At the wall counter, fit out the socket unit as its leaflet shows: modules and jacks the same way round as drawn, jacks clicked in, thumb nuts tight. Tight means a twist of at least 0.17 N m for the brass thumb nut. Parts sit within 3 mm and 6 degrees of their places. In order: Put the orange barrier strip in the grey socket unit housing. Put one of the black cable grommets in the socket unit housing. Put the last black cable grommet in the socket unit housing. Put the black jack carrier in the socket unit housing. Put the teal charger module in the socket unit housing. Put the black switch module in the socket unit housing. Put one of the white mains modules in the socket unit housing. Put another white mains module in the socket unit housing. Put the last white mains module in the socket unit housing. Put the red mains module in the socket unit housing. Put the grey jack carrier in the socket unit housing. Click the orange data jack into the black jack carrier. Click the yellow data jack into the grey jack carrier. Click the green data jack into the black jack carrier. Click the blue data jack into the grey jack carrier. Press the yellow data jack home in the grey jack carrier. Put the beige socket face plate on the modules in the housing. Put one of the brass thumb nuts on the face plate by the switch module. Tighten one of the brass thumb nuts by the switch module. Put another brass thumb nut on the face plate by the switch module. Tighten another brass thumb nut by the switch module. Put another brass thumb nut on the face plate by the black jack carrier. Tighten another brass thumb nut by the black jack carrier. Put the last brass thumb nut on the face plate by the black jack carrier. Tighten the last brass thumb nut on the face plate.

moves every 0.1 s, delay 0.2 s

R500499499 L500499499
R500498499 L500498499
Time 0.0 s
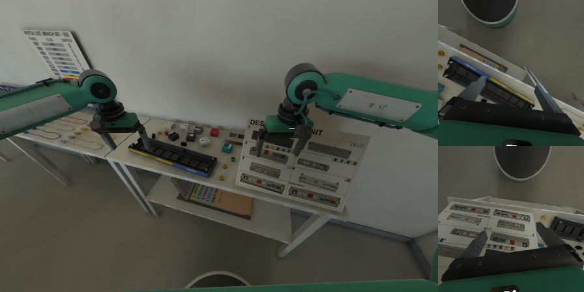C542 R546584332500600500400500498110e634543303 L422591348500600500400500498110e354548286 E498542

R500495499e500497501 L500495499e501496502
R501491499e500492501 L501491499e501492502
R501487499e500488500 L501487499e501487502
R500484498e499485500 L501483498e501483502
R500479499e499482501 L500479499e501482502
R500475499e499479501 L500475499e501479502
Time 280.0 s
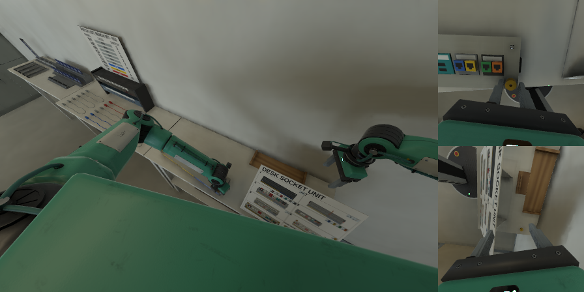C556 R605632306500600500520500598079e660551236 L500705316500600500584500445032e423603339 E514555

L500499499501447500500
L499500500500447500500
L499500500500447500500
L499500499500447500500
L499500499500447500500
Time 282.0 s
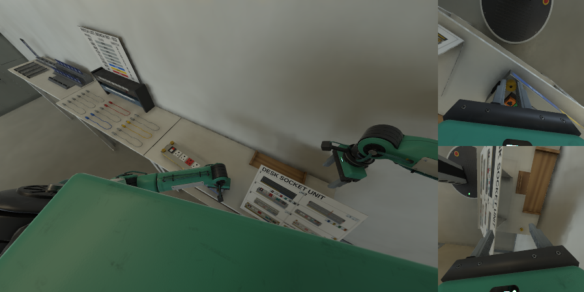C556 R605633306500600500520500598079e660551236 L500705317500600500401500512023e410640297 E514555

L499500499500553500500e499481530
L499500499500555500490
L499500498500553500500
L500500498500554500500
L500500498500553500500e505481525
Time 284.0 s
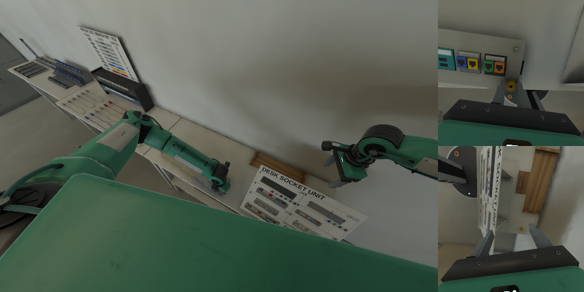C556 R604632306500600500520500598079e660551235 L500704317500600501572500430022e425601340 E514555

L497501496500553500500
L497501496500551501500
L497501497500532501500
L497501497500512501500
hold
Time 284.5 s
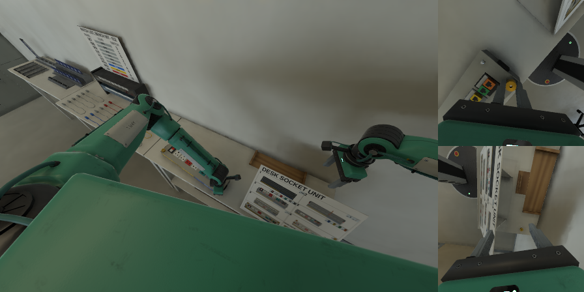C556 R604632306500600500520500598079e659551235 L500705317500600501486501401022e436589346 E514555

hold
L499499499500500500500
hold
hold
hold
L499499499500500500500
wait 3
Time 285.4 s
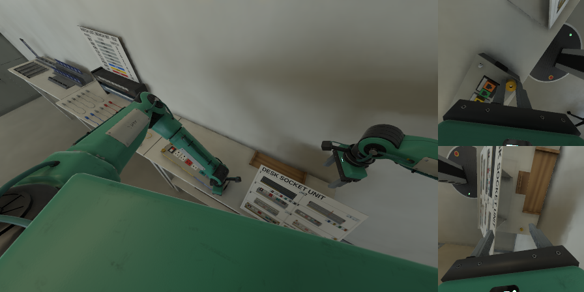C556 R604632306500600500520500598079e660551236 L501704317500600501480501402022e438587347 E514555

L499499499500499500510
L498500498500495500500
L497500497500488500500
L498500498499472500500
L499500498499456500500
L500500499500448500500
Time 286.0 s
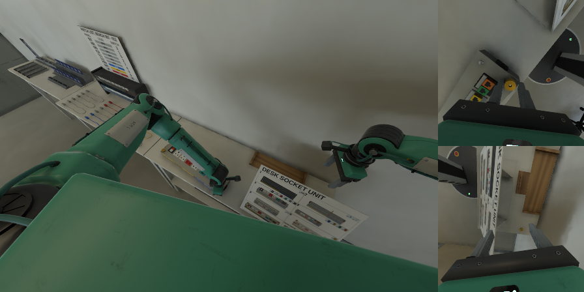C556 R604632306500600500520500598079e660551236 L500705316500600501492501400032e437589346 E514555

L499499499500447500500
L499499500500447500500
L499499500500447500500
L500500499500446500500
L499500499500446500500
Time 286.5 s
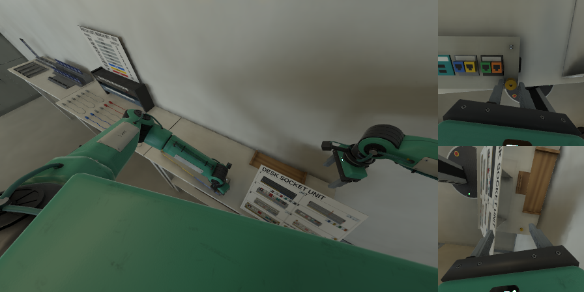C556 R605632306500600500520500598079e660551236 L500705316500600500577500436032e425600341 E514555

L499500499500447501500
L499499500500447501500
L500499500501447500500e490519484
L499500500501447500500
L499500499500446500500
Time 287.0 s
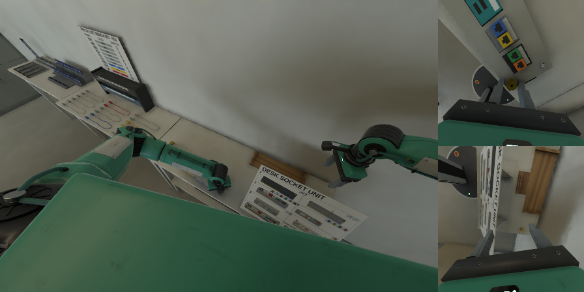C556 R605632306500600500520500598079e660551236 L500705316500600500596500528032e417612332 E514555

L499500499500446500500
L499499499500447500500
L499499499500447500500e494517481
L499499500500447500500
L499500500500447500500
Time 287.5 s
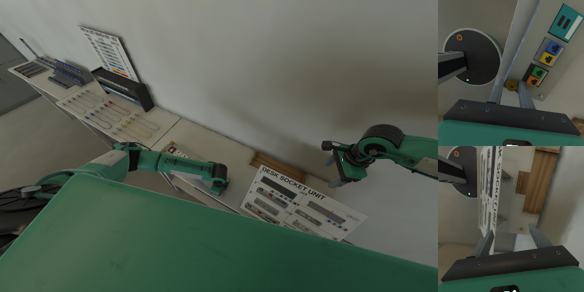C556 R605632306500600500520500598079e660551236 L500705316500600500529500596032e412622321 E514555

L499500499500447500500
L500500499500447500500
L500499499500447500500e500517478
L499499499501446500500
L499499500501447500500
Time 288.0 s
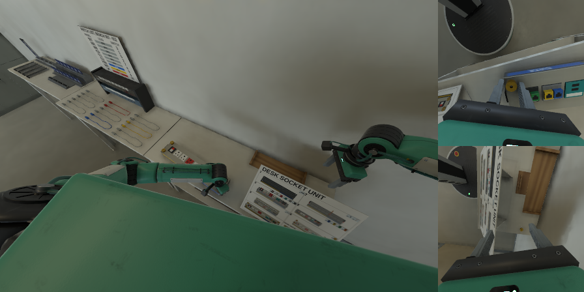C556 R605632306500600500520500598079e660551236 L500705317500600500436500577032e409632309 E514555

L499500499500452500484
L499500500500473500500
L499500500500499500500
L499500499500527500500e499489518
L499500499500546500500
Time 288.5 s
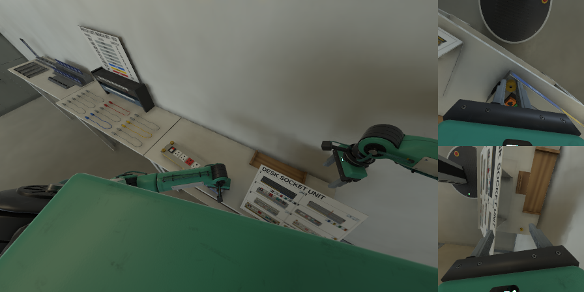C556 R605632306500600501520499598079e660551236 L500705317500600500401500515023e410640297 E514555

L500500499500555500490
L500500499501556500500
L500500499501557499500
L500500498500557500500e504479528
L500500498500555500500
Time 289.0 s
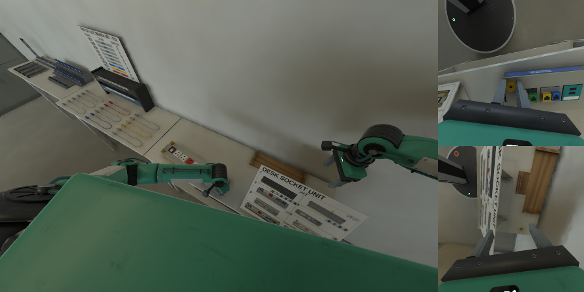C556 R605632306500600500520500598079e660551236 L500705317500600500448500585022e409633309 E514555

L500500498500555500500
L500500497500556500500
L500500497500556500500
L500500497500557500500e511478523
L500500496500556499500
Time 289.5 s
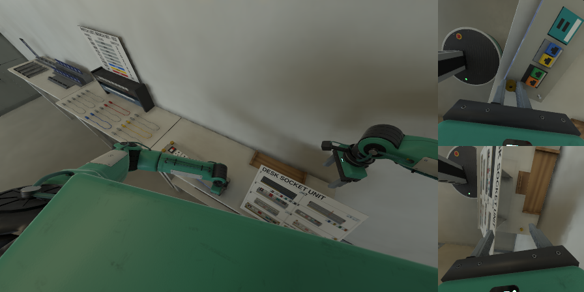C556 R605632306500600500520500598079e660551236 L500705317500600500546500589022e412622321 E514555

L500500496500556500500
L499500496500557500500
L499500496500557500500
L499500496499556500500
L498500496499556500500e519477518
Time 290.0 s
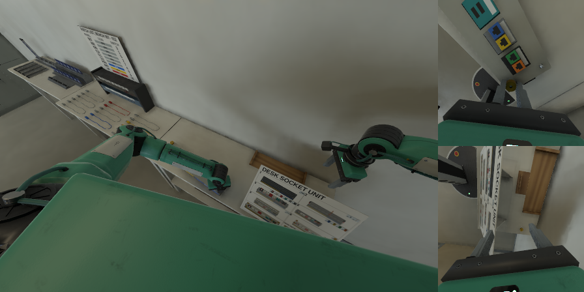C556 R605633306500600500520500598079e660551235 L500705317500600501600500496022e419609334 E514555

L498500496500556500500e521476518
L498501496500556500500
L497501496500556500500
L497501496500556501500
L497501496500552501500
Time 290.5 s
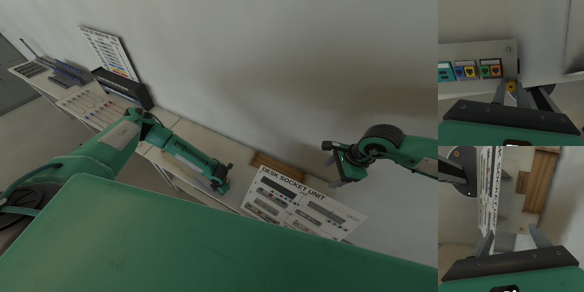C556 R604632306500600500520500598079e660551235 L501704317501600501557500418022e426599341 E514555

L496501496500534501500
hold
hold
hold
L498499499500500500500
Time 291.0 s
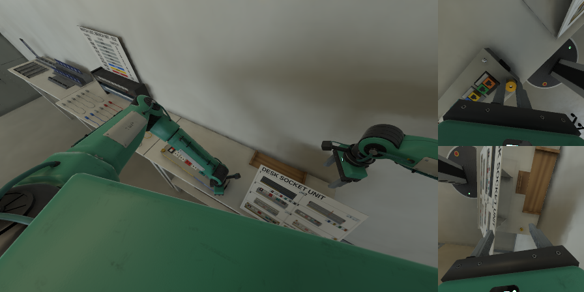C556 R604632306500600500520500598079e659551235 L500704317501600501500501400022e435590346 E514555

hold
hold
hold
L499499499500500500500
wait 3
L499499499500500500500
hold
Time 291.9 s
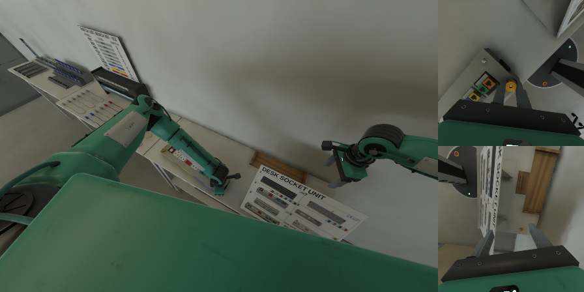C556 R604632306500600500520500598079e660551235 L501704317501600501499501400022e436590346 E514555

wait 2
L498500498500496500510
L497500497500488501500
L497500497499472501500
L498500498500456500500
L498500500500448500500
L499500500500447500500
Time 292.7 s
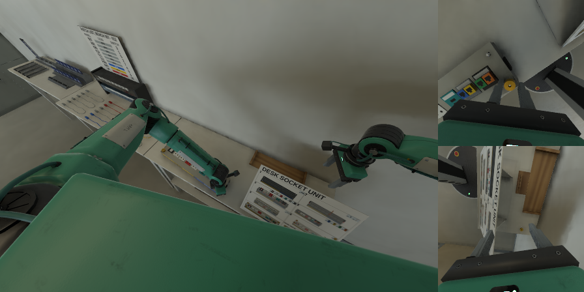C556 R604632306500600500520500598079e660551236 L500705316500600500527500404032e433592345 E514555

L499500500500447500500
L499499499500448500500
L500499499501448500500
L500499499501447500500
L499500500500446500500
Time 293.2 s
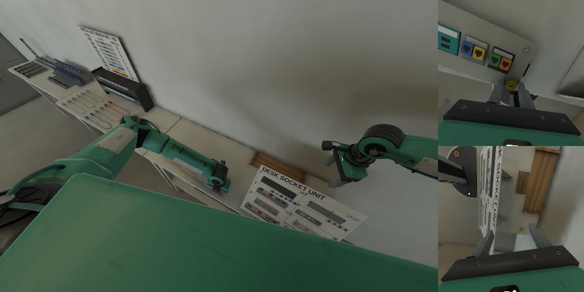C556 R605632306500600500520500598079e660551236 L500705316500600500597500478032e420607336 E514555

L499500500500447500500
L499500499500447500500e490518484
L499499499500447500500
L499499500500447500500
L499500499500448500500
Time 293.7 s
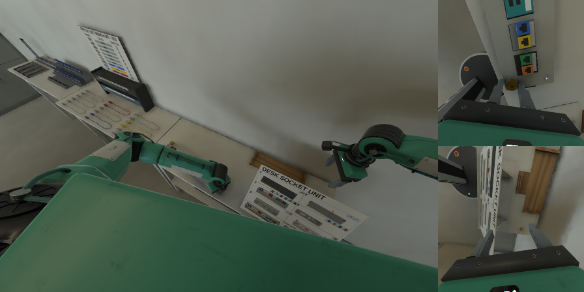C556 R605632306500600500520500598079e660551236 L500705316500600500579500562032e415615328 E514555

L499500499501447500500
L499500499500447500500
L499499499500447500500e496517480
L499499500500447500500
L500499500500446500500
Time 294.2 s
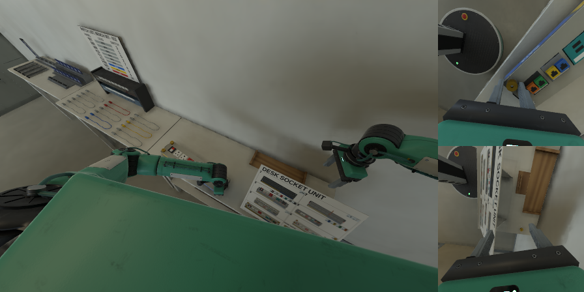C556 R605632306500600500520500598079e660551236 L500705316500600500494500600032e410626317 E514555

L499500500500447500500
L499500499500447500500
L500500499500447500500e502517475
L500499499500447500500
L499499500501451500484
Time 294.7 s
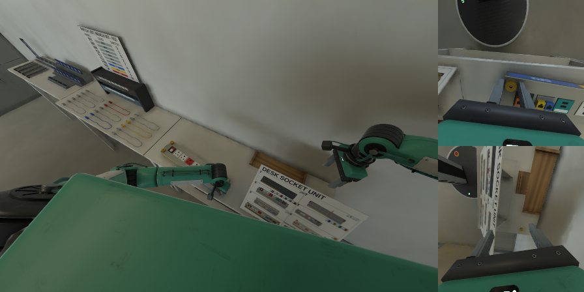C556 R605632306500600500520500598079e660551236 L500705316500600500413500550032e409636304 E514555

L499500499500472500500
L499500499500499500500
L499500500501526500500
L499500499501546500500e497483528
L499500499500554500500
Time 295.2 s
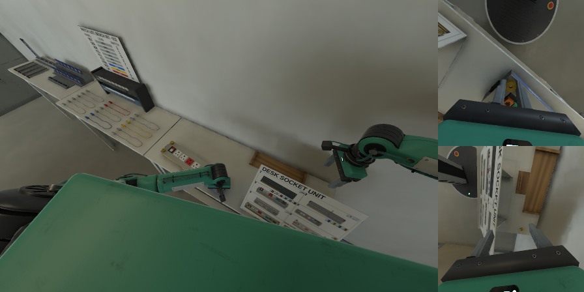C556 R605632306500600501520499598079e660551236 L500705317500600500400500507023e410641295 E514555

L500500499500555500490
L500500499500555500500
L500500499500555500500
L500500498500555500500e504480527
L500500498500555500500
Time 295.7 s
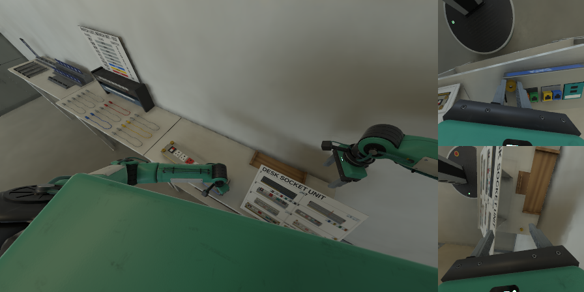C556 R605632306500600500520500598079e660551236 L500705317500600500450500587022e409632309 E514555

L500500498500556500500
L500500497500555499500
L500500497500555499500
L500500497500556500500e511479522
L500500497500555500500
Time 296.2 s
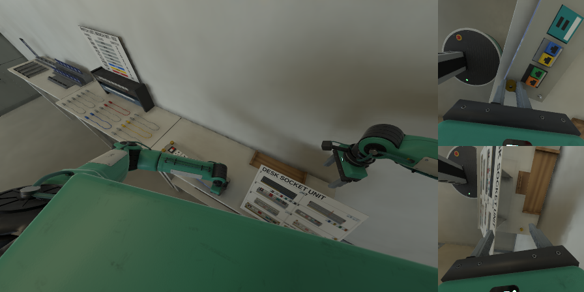C556 R605632306500600500520500598079e660551236 L500705317500600500547500588022e412622322 E514555

L500500496500555500500
L499500496500555500500
L499500496500553500500e515479519
L499500496500547500500e514480516
L498500496500539500500e512484512
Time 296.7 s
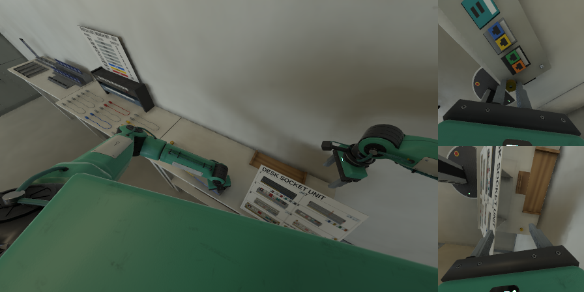C556 R605632306500600500520500598079e660551235 L500705317500600501600500507022e417611332 E514555

L498500496499534500500
L498500496499535500500
L498500496499534500500
L498500496500533500500
L499499499500492500500
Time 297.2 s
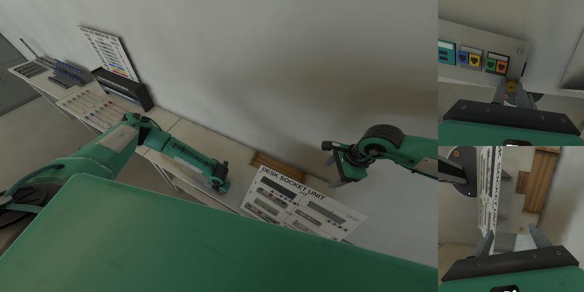C556 R604632306500600500520500598079e660551235 L500705317500600501581500441022e424602339 E514555

hold
hold
hold
hold
L499499499500505500500
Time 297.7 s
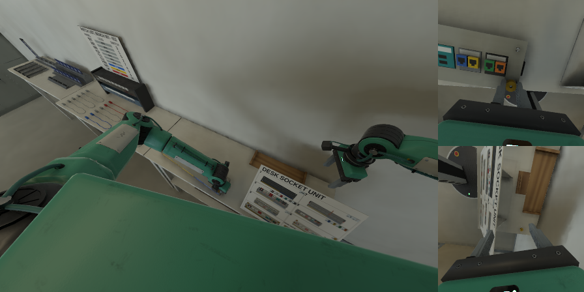C556 R605632306500600501520499598079e660551236 L501705317500600501581501441022e424602339 E514555

L499499499500512500500
L499499499500516500500
L499499499500515500500
L498499499500509500500
hold
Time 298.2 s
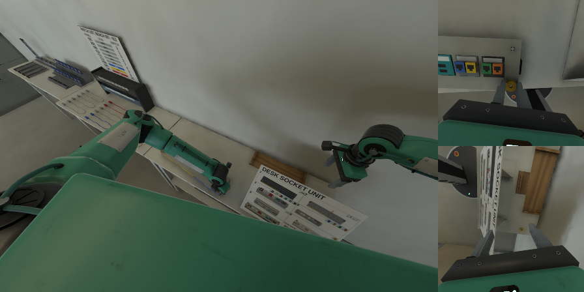C556 R605632306500600500520500598079e660551236 L501705317500600501571501429022e426600340 E514555

L499499500500502500500
hold
hold
R503505499500497500461 L499499500500501500510
R510513500500493500500 L499498500
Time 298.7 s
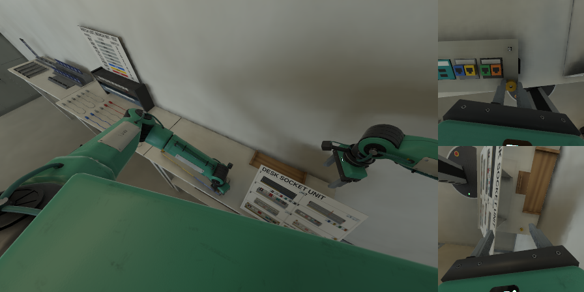C556 R605632306500600500520499598079e660551236 L501705317500600500567500426022e426599341 E514555

R519526500500487500500 L499491499
R527536501500482500500 L498482499
R532543501500478500500 L492469502500498499500
R535545501500476500500e501509503 L484460506500495500500
R534545501500477500500 L469463512500490500500
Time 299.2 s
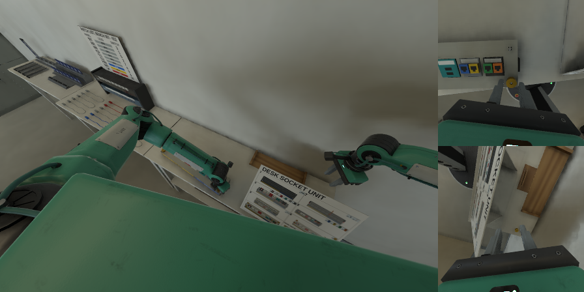C556 R614645307500600500498500600040e660554234 L500700317500600500567500425032e426597342 E514555

R534545501501477499500 L455470518500485500500
R535547501501476499500e498518508 L447474521500482500500
R535546502500475500500e497520511 L447475521500481500500
R536546501500476500500 L448475521499482500500
R536547501501476500500 L448474521499482500500
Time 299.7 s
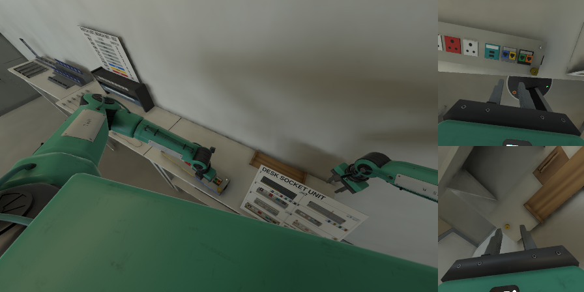C556 R636673308500600499452500588040e660563237 L478681327501600501584500446032e397581338 E514555

R534545501501478500500 L448474521500482500500e453472473
R529543502500480499500 L448474521500481501500e456475470
R519536501500486499500 L448474521500482501500e457477466
R510529500501493500500 L449475521500482500500
R503519499501497500500 L457479518500485500500
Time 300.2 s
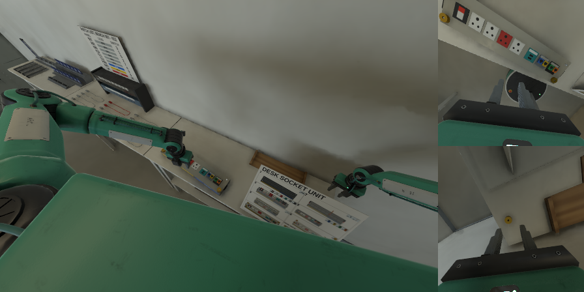C556 R651695309500600499425500566040e657571244 L454668338500600500597500474032e375569327 E514555

R500510499 L467484512499489500500
R500503500 L480489508500493501500
L490494504500496501500
L496498501
hold
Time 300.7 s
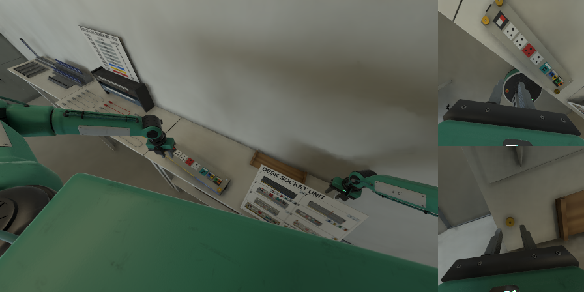C556 R653703309500600500422500563040e656577248 L436660345500600500600500495032e361563312 E514555

R499499499
L500499499
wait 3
L501499499
hold
hold
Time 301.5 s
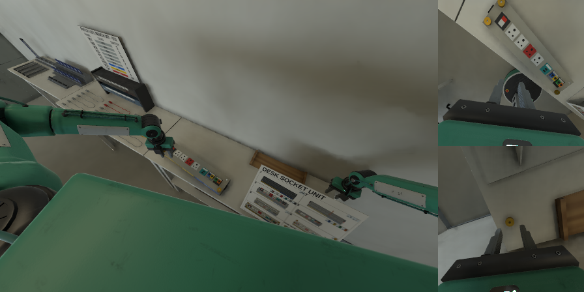C556 R653703309500600500422500563040e655577248 L436660345500600500600500496032e360563311 E514555

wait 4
R500507498500502500500
R499515497500504500500
R499521497501504500500
R500523497501504500500
R500518497
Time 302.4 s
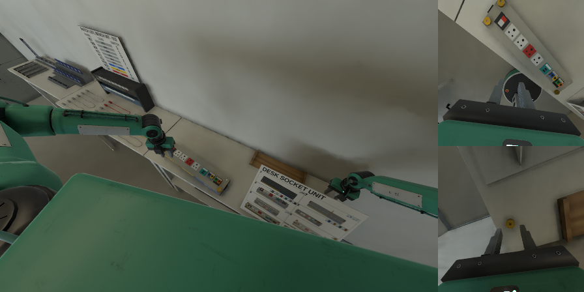C556 R653706309500600500424500565040e655579249 L436660345500600500600500496032e360563311 E514555

R499510498
R499503499
hold
hold
R500499499500500500460
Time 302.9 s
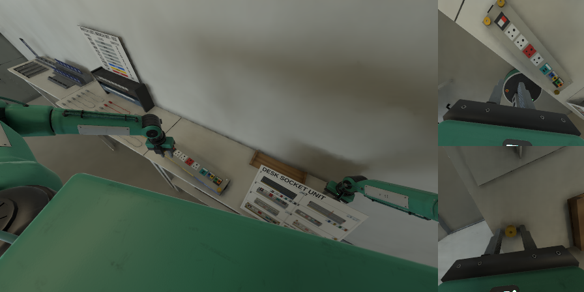C556 R652714308499600500426499568040e652585251 L436660345500600500600500496032e360563311 E514555

hold
hold
hold
hold
hold
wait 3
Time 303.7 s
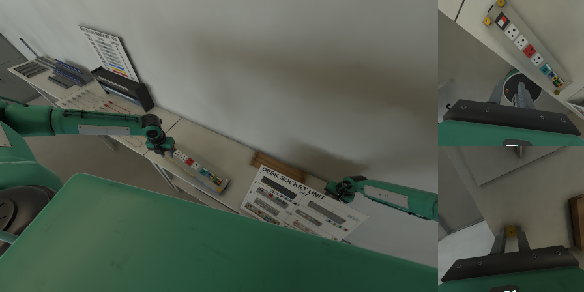C556 R653714308499600500426499568023e652585251 L436660345500600500600500496032e360563311 E514555

hold
R499490500
R499479500
R500463499e510475490
R497451500
R482455508 L499499499
R465467517
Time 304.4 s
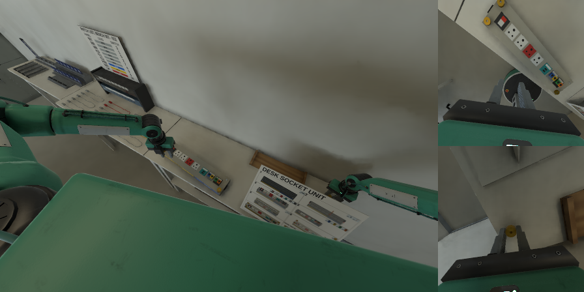C556 R652706308500600501426499567023e655578248 L436659345500600500600500496032e360563311 E514555

R453483524
R447494528
R443499529e484506540
R444499528
R444498528
